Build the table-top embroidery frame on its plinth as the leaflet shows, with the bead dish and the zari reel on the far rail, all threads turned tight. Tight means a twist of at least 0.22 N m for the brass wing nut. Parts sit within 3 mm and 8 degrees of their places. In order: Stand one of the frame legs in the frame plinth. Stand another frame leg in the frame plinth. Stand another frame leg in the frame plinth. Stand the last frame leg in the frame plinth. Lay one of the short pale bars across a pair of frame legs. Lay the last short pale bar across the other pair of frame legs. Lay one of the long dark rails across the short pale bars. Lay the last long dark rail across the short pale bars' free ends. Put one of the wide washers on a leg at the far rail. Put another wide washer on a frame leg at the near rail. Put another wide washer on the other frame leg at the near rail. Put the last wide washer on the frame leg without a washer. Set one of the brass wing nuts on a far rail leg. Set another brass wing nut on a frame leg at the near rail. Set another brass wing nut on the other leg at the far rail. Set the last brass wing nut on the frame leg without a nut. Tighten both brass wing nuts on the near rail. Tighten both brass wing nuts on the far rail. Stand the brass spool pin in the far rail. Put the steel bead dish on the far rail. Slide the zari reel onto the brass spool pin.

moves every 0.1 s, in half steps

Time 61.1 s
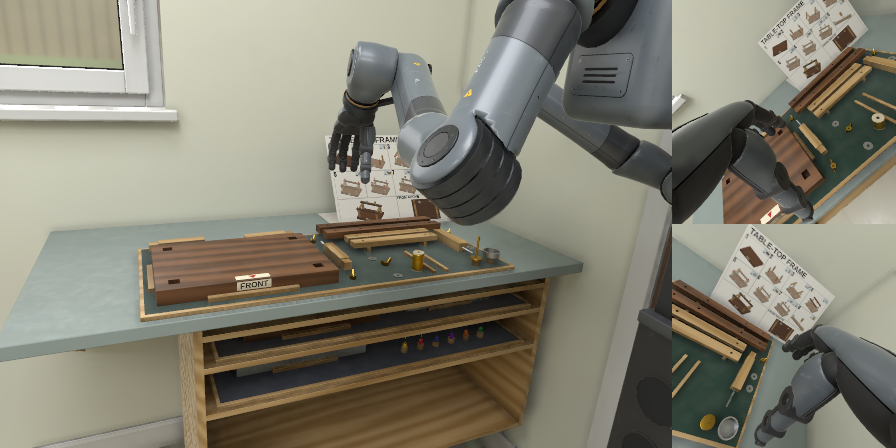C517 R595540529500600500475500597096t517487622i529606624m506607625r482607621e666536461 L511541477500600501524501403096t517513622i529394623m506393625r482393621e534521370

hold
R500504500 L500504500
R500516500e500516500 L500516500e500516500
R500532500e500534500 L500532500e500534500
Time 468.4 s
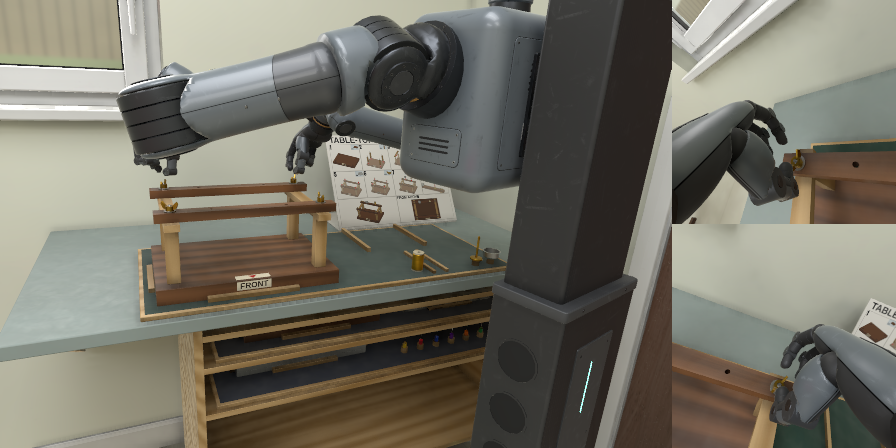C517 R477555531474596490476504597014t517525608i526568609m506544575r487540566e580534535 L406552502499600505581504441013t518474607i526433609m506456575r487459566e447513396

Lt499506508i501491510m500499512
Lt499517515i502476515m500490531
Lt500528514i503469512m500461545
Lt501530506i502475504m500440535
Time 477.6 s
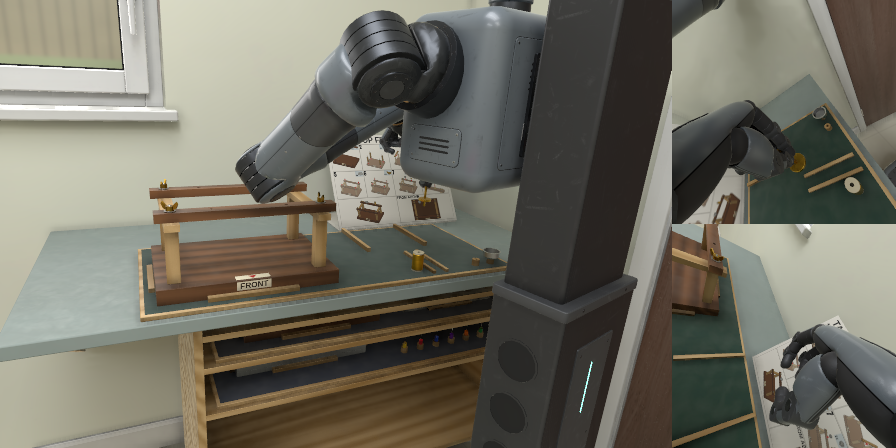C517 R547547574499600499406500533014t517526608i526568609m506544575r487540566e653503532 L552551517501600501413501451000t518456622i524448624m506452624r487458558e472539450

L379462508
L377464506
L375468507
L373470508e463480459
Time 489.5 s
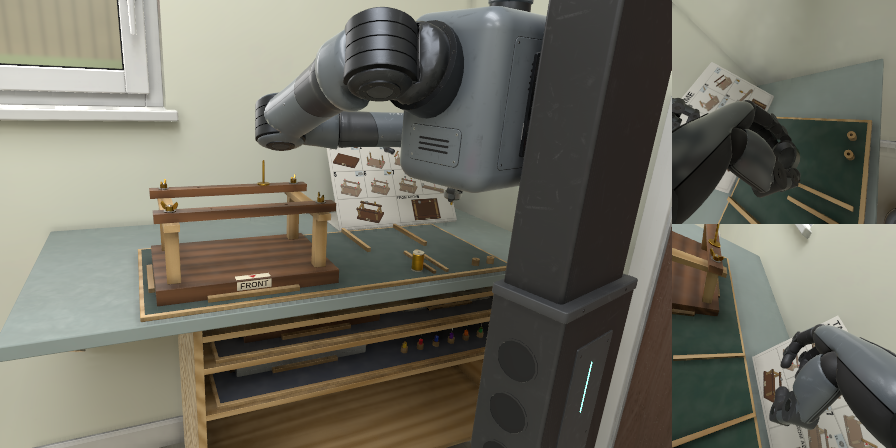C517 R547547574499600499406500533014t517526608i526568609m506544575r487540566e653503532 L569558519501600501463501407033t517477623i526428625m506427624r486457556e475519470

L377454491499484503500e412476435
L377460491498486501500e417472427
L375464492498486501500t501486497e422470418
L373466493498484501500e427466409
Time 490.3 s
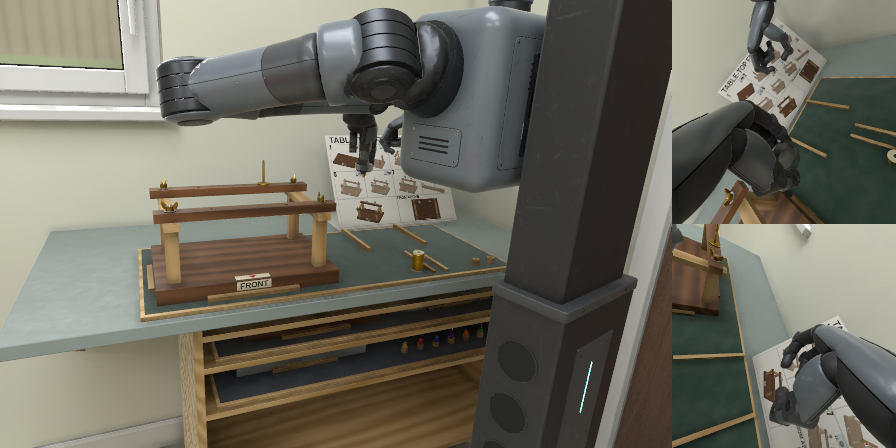C517 R546547574499600499406500533014t517526608i526568609m506544575r487540566e653503532 L516544515500600501484501401034t517478624i526428625m506427625r486457556e445506432

L371482492498486501500t501487497e478470396
L371486492500484500500t501488498i500505499m500506498
L371486492501484502500t501490498
L372488491500484500500i500504499m500505498
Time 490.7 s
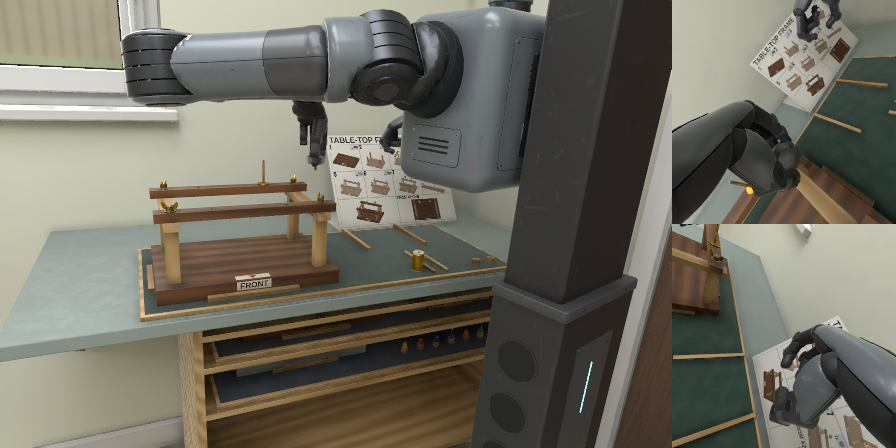C517 R546547573499600499406500533014t517526608i526568609m506544575r487540566e653503533 L488541514500600501495501400034t517478624i526428625m506427625r486457556e442499411

L372492491498484501500t501491498
L371496492499484503500t501490498
L371498492501484502500t501489498i500505499m500506499
L371500492501484502500t501487497i500506499m500507498
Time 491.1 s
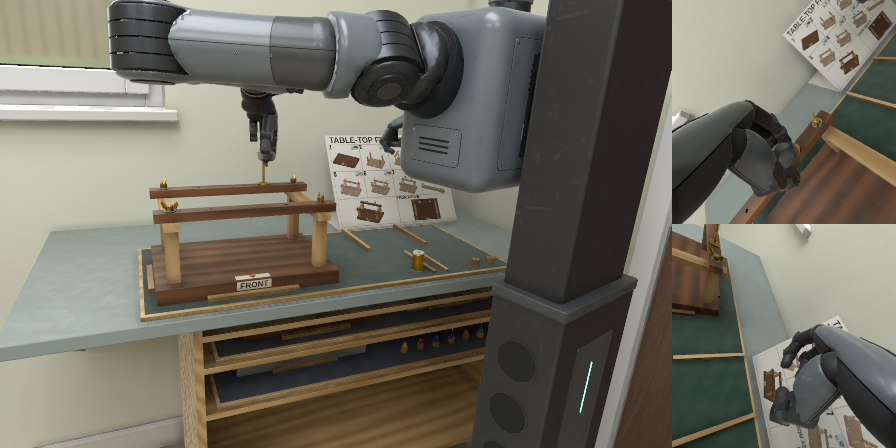C517 R546547574499600499406500533014t517526608i526568609m506544575r487540566e653503532 L464540512499600501506501400034t517478623i526428624m506427624r486457556e444491399

L371506492500484500500t501486497
L372512491500482500500
L379522492501482502500t501487497
L395530492501484502500e500506504
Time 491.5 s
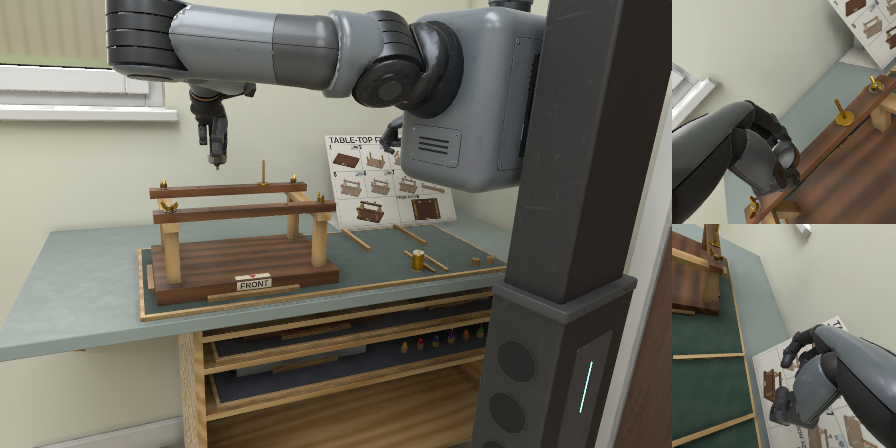C517 R546547573499600499406500533014t517526608i526568609m506544575r487540566e653503533 L433543510499600501520501402034t517478623i526428624m506427624r486457556e444490396

L424536495501488502500e499506507
L455536497501492502500e498512505
L481524497
L495508498
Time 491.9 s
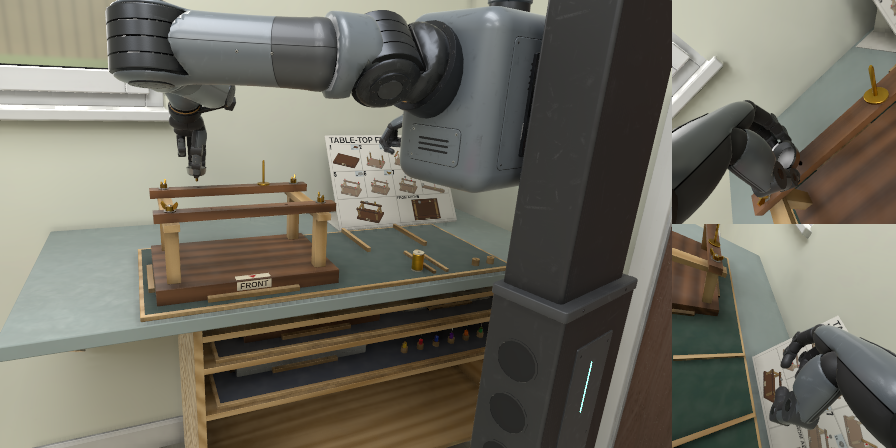C517 R546547574500600499406500533014t517526608i526568609m506544575r487540566e653503533 L424549510499600502524502403034t517478623i526428624m506427624r486457556e444492396

hold
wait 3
L503500501
hold
hold
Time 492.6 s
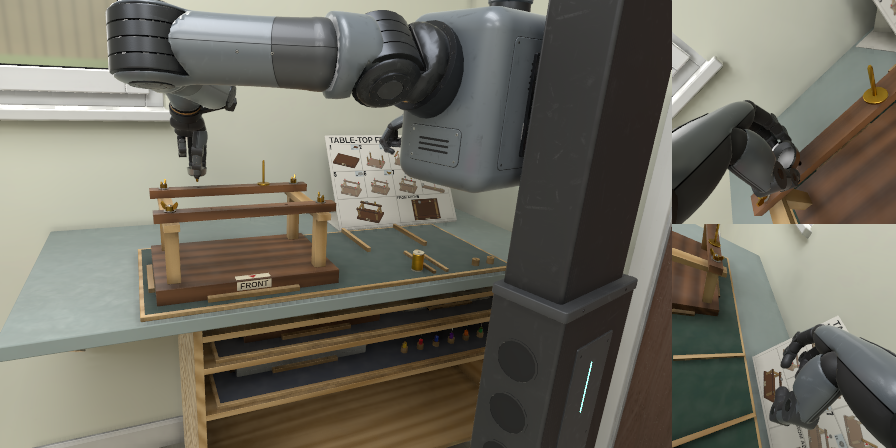C517 R546547574500600499406500533014t517526608i526568609m506544575r487540566e653503533 L425549510499600502524502403034t517478623i526428624m506427624r486457556e444492397

hold
L503508501497500499500
L504518500497502497500
L503522501
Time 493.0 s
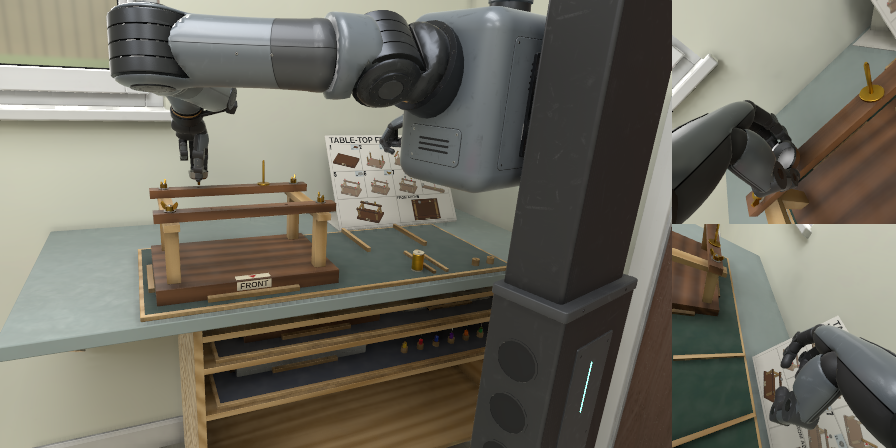C517 R546547574500600499406500533014t517526608i526568609m506544575r487540566e653503533 L426552510500600500524500403034t517478623i526428624m506427624r486457556e444493397

L500518500
hold
hold
L501500497
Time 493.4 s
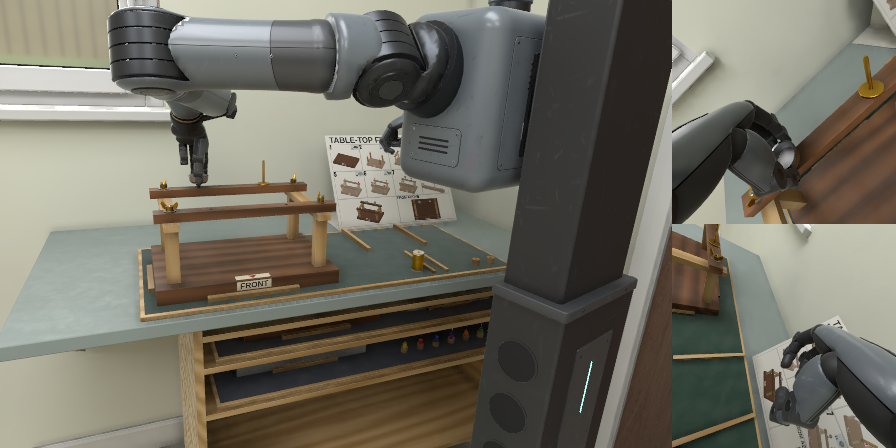C517 R546547574500600499406500533014t517526608i526568609m506544575r487540566e653503533 L425554510500600500524500403034t517477623i526428624m506427624r486457556e444494398

hold
L502502499
L502512499
L501520497
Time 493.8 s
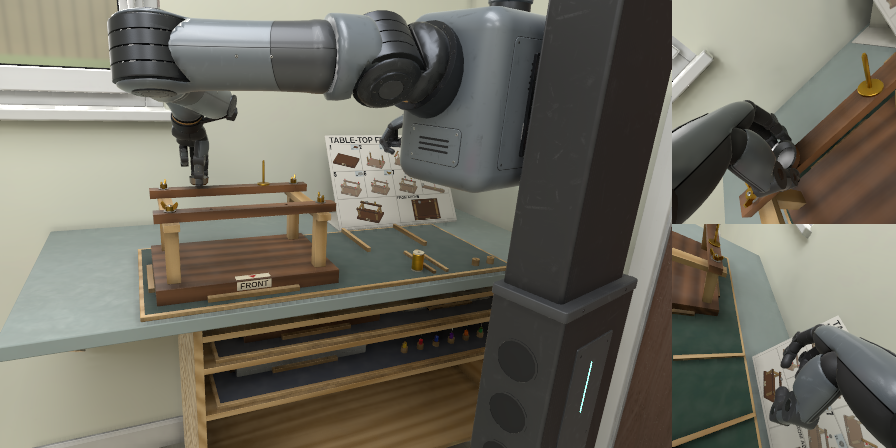C517 R546547574500600499406500533014t517526608i526568609m506544575r487540566e653503532 L426555510500600500524500403033t516477623i526428624m506427624r486457556e444494398

L499516498
hold
hold
Lt501490498i500505499m500506499
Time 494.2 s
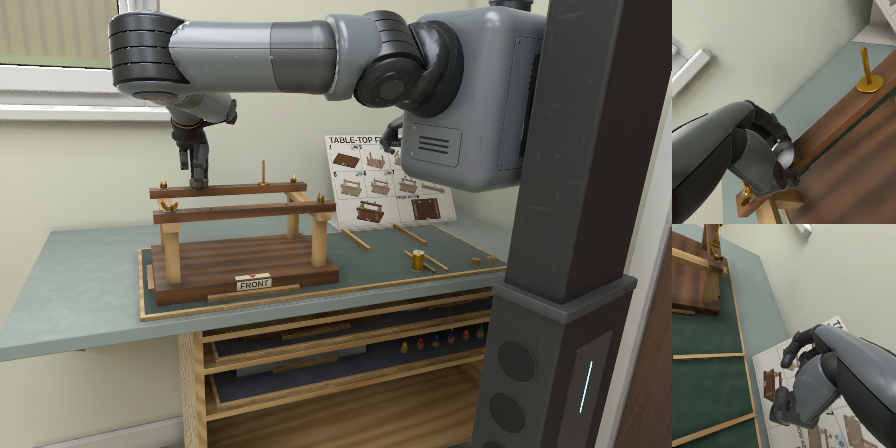C517 R547547574500600499406500533014t517526608i526568609m506544575r487540566e653503533 L425556510500600500524500403034t516477623i526428624m506427624r486457556e444495398

Lt500497500i500502500m500502500
Lt500501500i500499500m500499500
Lt500501500i500499500m500499500
Lt500502500i500498500m500498500
Lt500502500i500498500m500498500
Lt500506500i501494500m500494500r500501502
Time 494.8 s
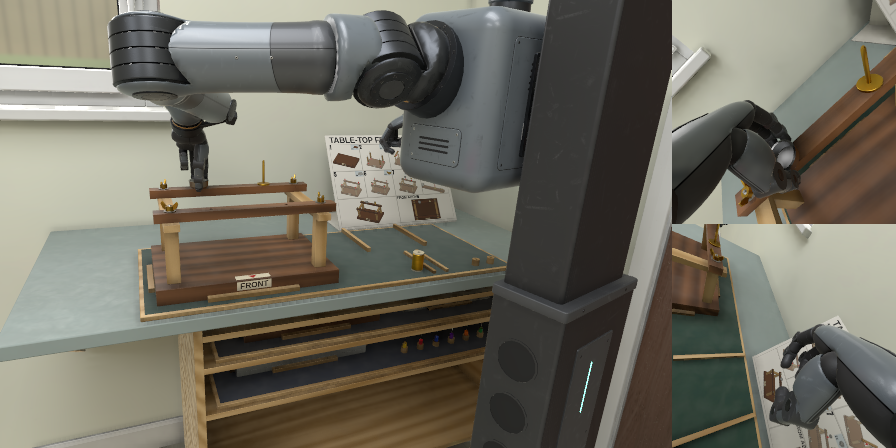C517 R546547574500600499406500533014t517526608i526568609m506544575r487540566e653503533 L425557510500600500524500403039t516480623i526425625m506424625r486457556e444495398

Lt500510500i501490500m500491500r500501505
Li501492500m500493500r500501505
Lr500501505
Lr500501505
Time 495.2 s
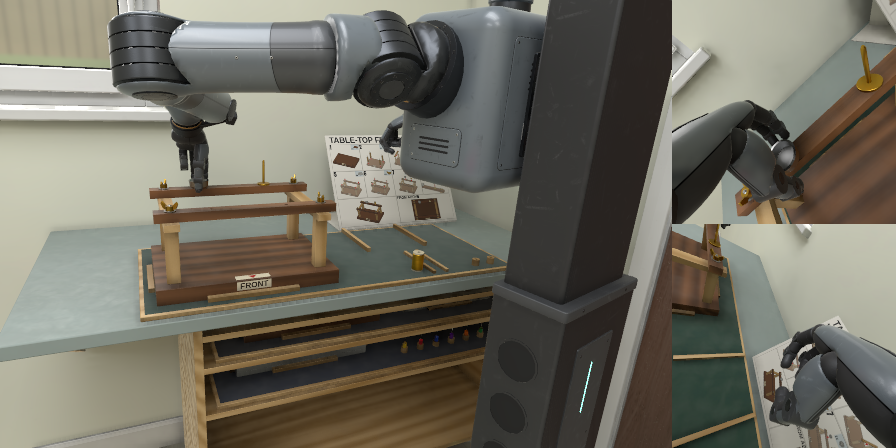C517 R546547573500600499406500533014t517526608i526568609m506544575r487540566e653503533 L425557510500600500524500403057t516489623i527416625m506416625r487458562e444495398

Lr500501504
Lt501501500r500501503
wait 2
Rt500499501i500501502m500500501
Rt500494508i501509510m500501511
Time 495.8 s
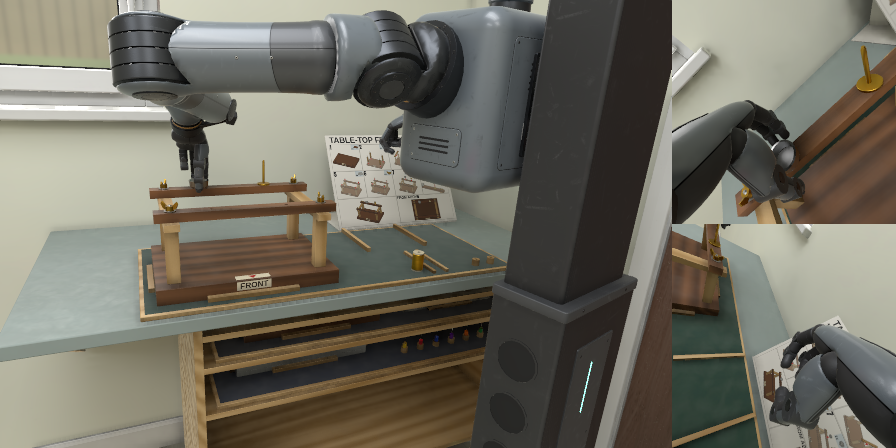C517 R546547574500600499406500533014t517525608i526568610m506544575r487540566e653503533 L425557510500600500524500403058t517490623i527416625m506416625r487460567e444495398

Rt499480514i502523515m500511531
Rt500472513i503530511m500540545
Rt500471506i502525504m500559535
Rt500481500m500543516
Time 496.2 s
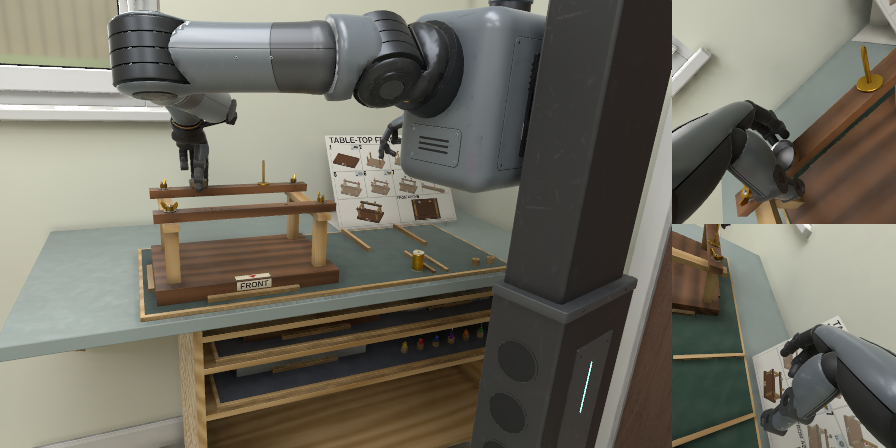C517 R546547574500600499406500533077t517497623i528600625m506580623r487540566e653503533 L425557510500600500524500403058t517490623i527416625m506416625r487460567e444495398

Ri500505499m500523501
Rt500496499i500503499m500510499
Rm500507500
hold
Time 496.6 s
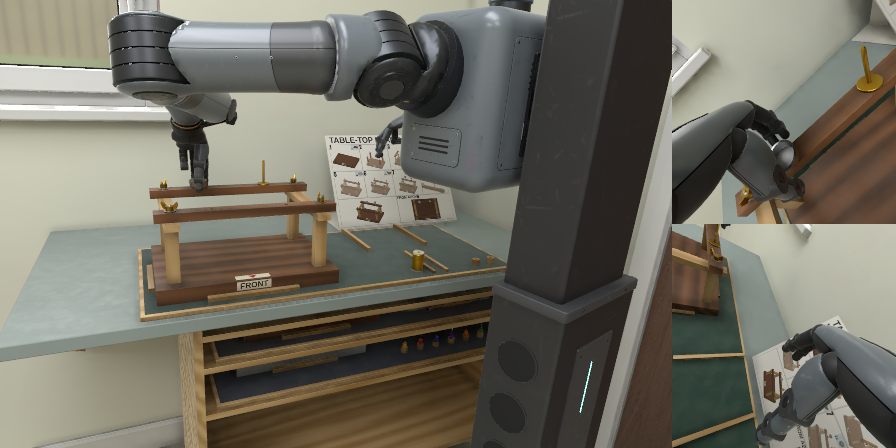C517 R546547574500600499406500533096t516487622i529606623m506606624r487540566e653503533 L425557510500600500524500403058t517490623i527416625m506416625r487460567e444495398

hold
R501498497500496500500t500503501i500498501m500499500 L500496500
R502488488500486500500t500513502i499490501m500494500 L500476500
R503480477500472500500t500518502i498484501m500488500 L500456496500502500500
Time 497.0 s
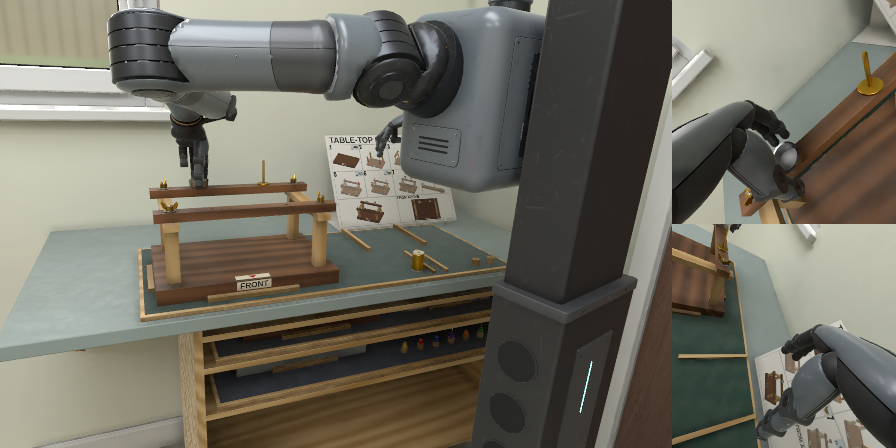C517 R547545572500600499404500526089t517495624i528599625m506603625r487540566e653502532 L425553510500600500523500403058t517490623i527416625m506416625r487460567e444495398

R504482457500456500500i499489500m500488500 L501452478500520500500
R506488441500444500500t500511500i499490500m500488500 L501460456500542500500
R507496430500436500500t500511500i499488500m500488500 L500476439500554500500
R507504423500432500500t500512500i499488500m500488500 L501488430499560498500
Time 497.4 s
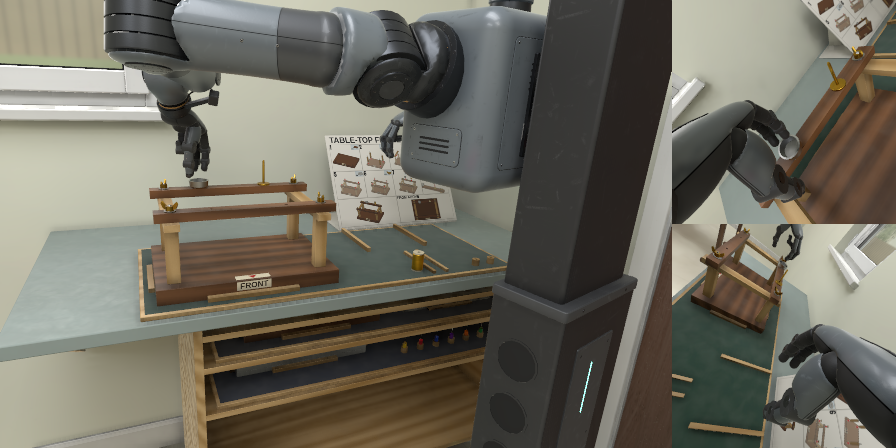C517 R548544559499600500401499484057t517511624i527583625m506587625r487540566e654502532 L426547500499600500493500400058t517490623i527416625m506416625r487460567e446487392

R506512422497432499500t500505500i499494500m500488500 L500496428499562498500
R505518420497432499500t500503500i500495500m500495500 L500498433499560498500
R507522419498432501500t500502500m500495500 L502502443499554498500
R509526418500432500500t500498500i500499500m500499500 L502502454499546498500
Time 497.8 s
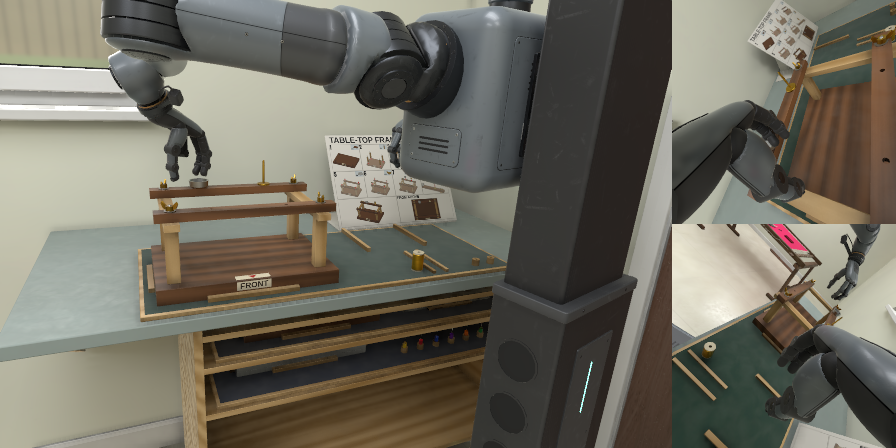C517 R549548542499600500421499439044t517516624i526577625m506578625r487540566e652507533 L426546487499600501453500412058t517490623i527416625m506416625r487460567e448484387

R508530416499430498500t500504499i500497499m500496499 L501502471499528498500
R506536417499430498500t500502500i500499500m500499500
R505542420498432501500t500504500i500498500m500498500
R506548422498434501500t500499500i500501500m500500501
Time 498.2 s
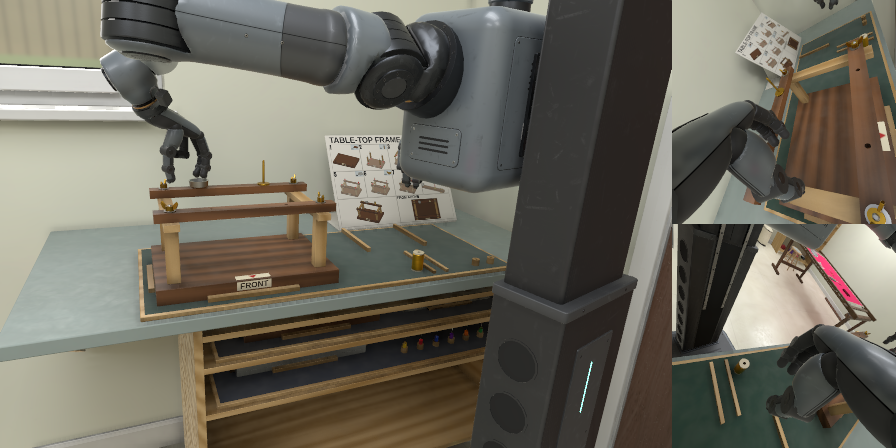C517 R551556524499600500461499408040t517519624i526575624m506576624r487540566e645515536 L426547484500600501446500416058t517490623i527416625m506416625r487460567e448484387

R508556421500432500500t500499500i500501500
R507564423500432500500m500501500
R505578430500436500500
R505590439500444500500
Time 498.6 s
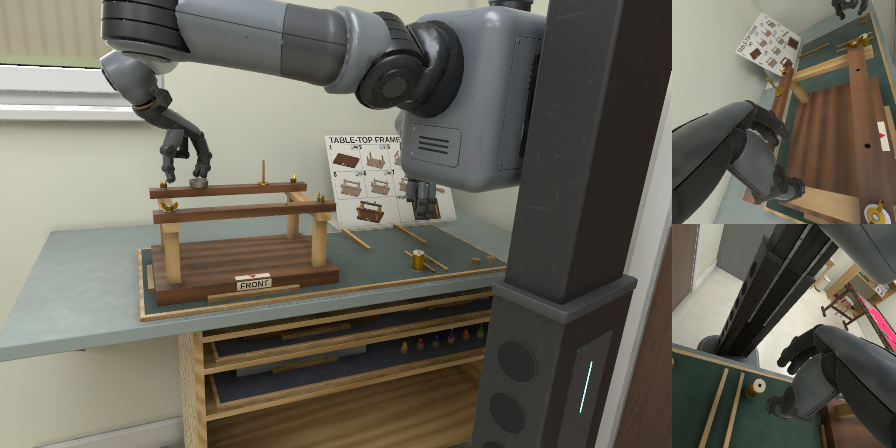C517 R552572509499600499509500400042t517518624i526576624m506576625r487540566e635525537 L426547484500600500446500416058t517490623i527416625m506416625r487460567e448484387

R503586460500460500500
R501574478500476500500
R502542490500490500500
hold
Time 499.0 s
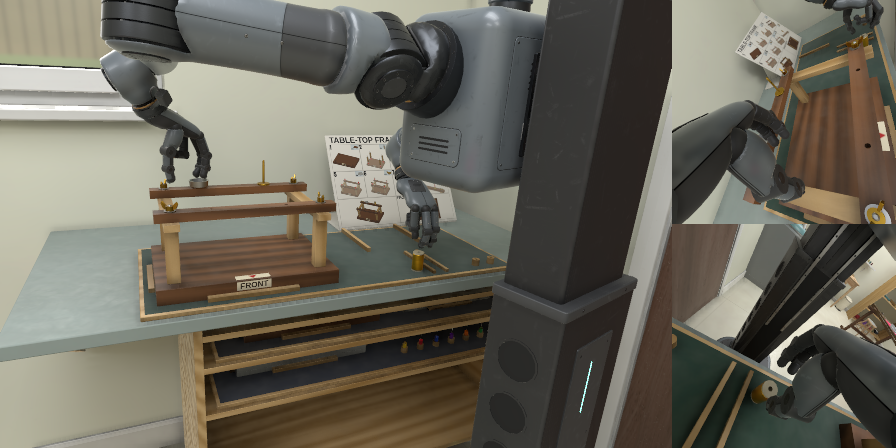C517 R553584504500600499525499403042t517518624i526576624m506576625r487540566e630532535 L426547484500600500446500416058t517490623i527416625m506416625r487460567e448484387

R502500499
hold
R500504500
R499522503
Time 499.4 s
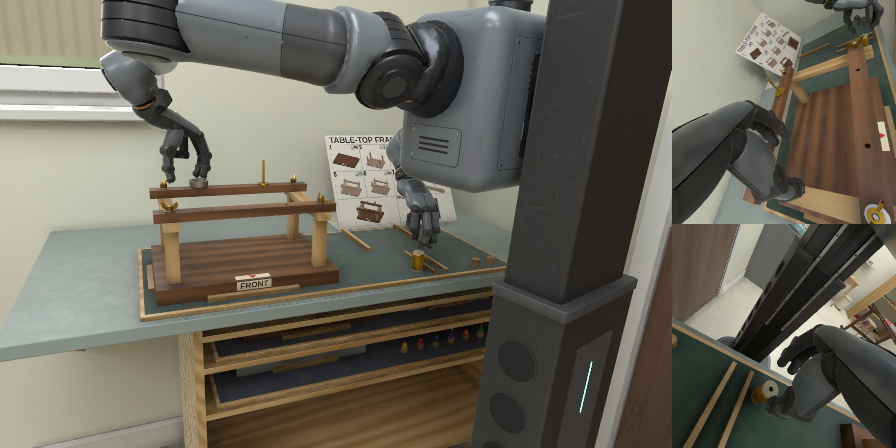C517 R553585504500600499525500403042t517518624i526576624m506576625r487540566e630532535 L426547484500600500446500416058t517490623i527416625m506416625r487460567e448484387

R501542502
R500546500
R500538500
R500522500
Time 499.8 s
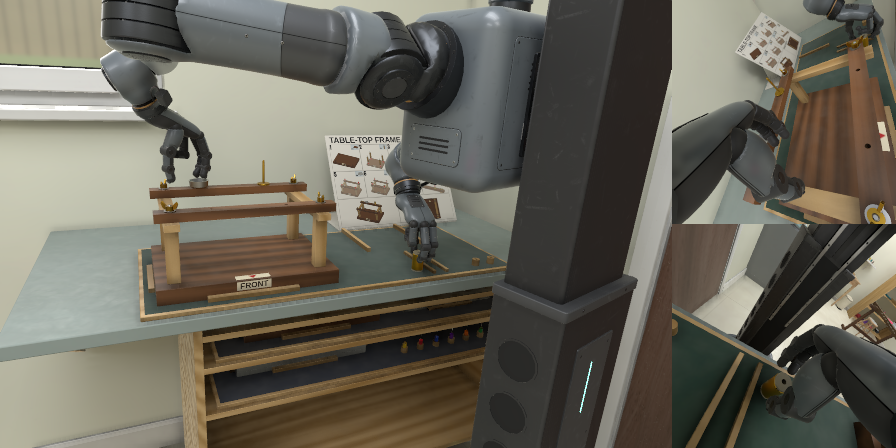C517 R553594505500600499525499403042t517518624i526576624m506576625r487540566e630535533 L426547484500600500446500416058t517490623i527416625m506416625r487460567e448484387

hold
hold
hold
Rt500506500i500495500m500494500
Rt500512500i499489500m500489500
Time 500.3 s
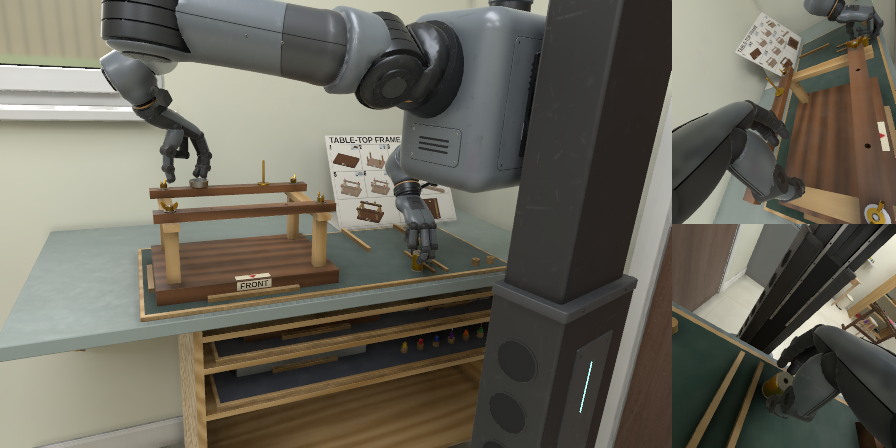C517 R553594505500600499525500403036t517521624i526573625m506573625r487540566e630535533 L426547484500600500446500416058t517490623i527416625m506416625r487460567e448484387

Rt500512500i499489500m500488500
Rt500502500i500499500m500498500
Rt501511497i500495499m500495498r500500499
Rt502522493i499489497m500489496r500500497
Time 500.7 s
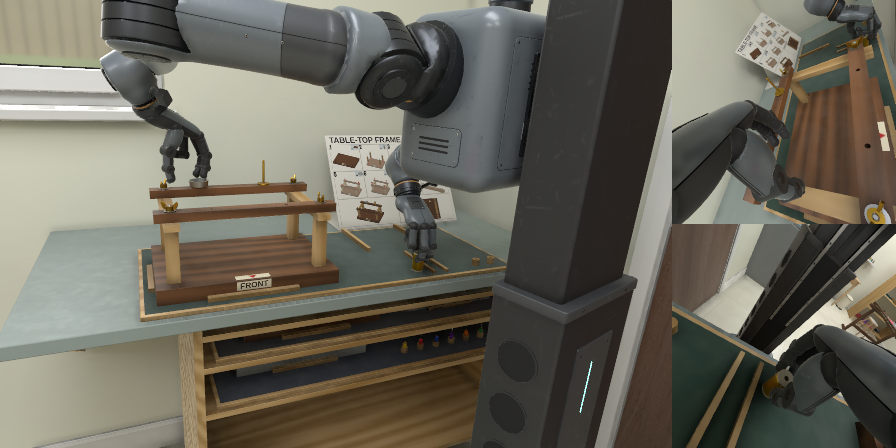C517 R553594505500600499524500403018t517531623i525566624m506565624r487540566e630535533 L426547484500600500446500416058t517490623i527416625m506416625r487460567e448484387

Rt503529489i499485495m500485494
Rt503526490r500500497
Rt503525490i499486496r500500497
Rt503523491i499487496m500488495r500500497
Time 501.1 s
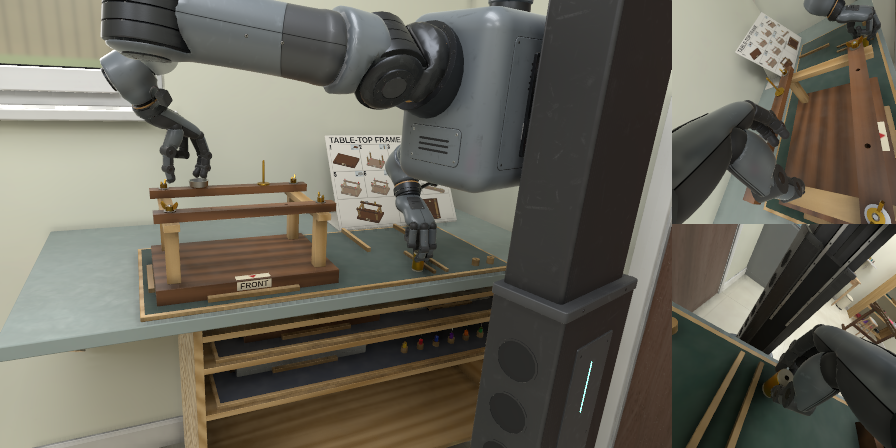C517 R553594505500600499524500403016t517532623i525565624m506564624r487540562e630535533 L426547484500600500446500416058t517490623i527416625m506416625r487460567e448484387

Rt502522492i499488497m500489496r500500497
Rt502520493m500490496r500500497
Rt502519493i499489497
R500486500t502517495i499490497m500491497r500501498
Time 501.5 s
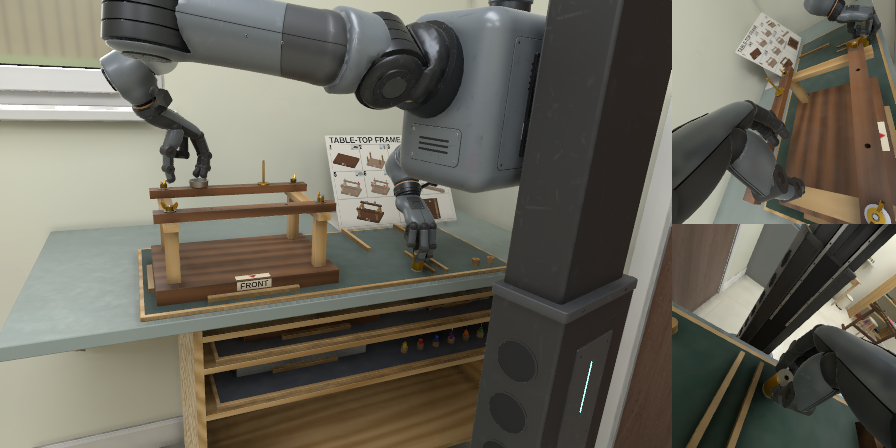C517 R553594505500600499524499403016t517532623i525565625m506564624r487541558e630535533 L426547484500600500446500416058t517490623i527416625m506416625r487460567e448484387

R500460500t502515495m500492497
R493430503500504500500i499491497r500501499
R480402504500508500500t501515495m500493497r500501499
R463388509500510500500t501514496i499492498r500501499
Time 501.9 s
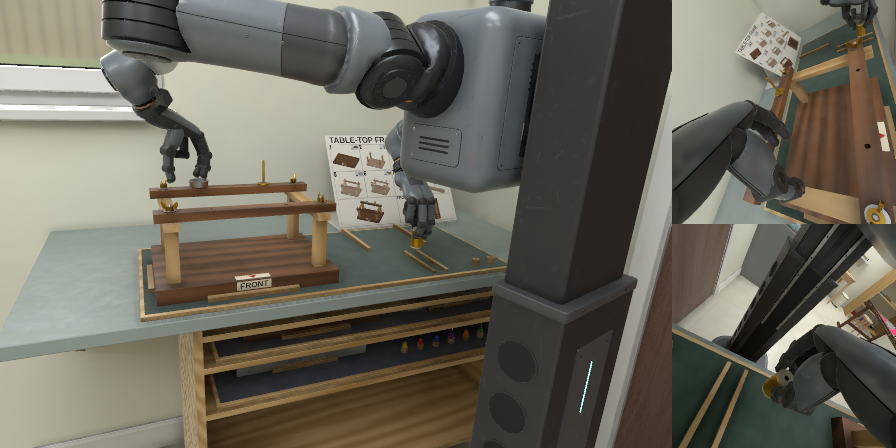C517 R550577505499600500521500402016t517531623i525565624m506564624r487542557e629531536 L426547484500600500446500416058t517490623i527416625m506416625r487460567e448484387

R440388512497516499500t501515495r500501499
R418396517496520500500
R405404521496522500500
R396414522497524499500
